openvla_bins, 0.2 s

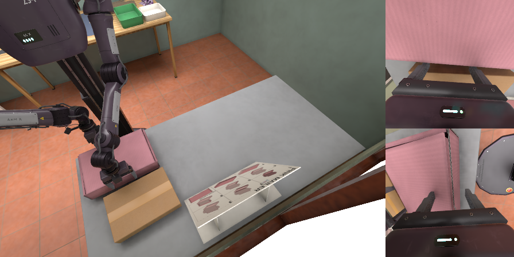R -484 93 932, 20 78 59, -41 -48 77, 76. L -328 251 840, 9 64 77, 89 -40 23, 100. Base. Camera 885, -4 -56 -83

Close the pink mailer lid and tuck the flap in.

128 130 132 128 128 128 175 128 128 128 128 128 128 231 128 128 128
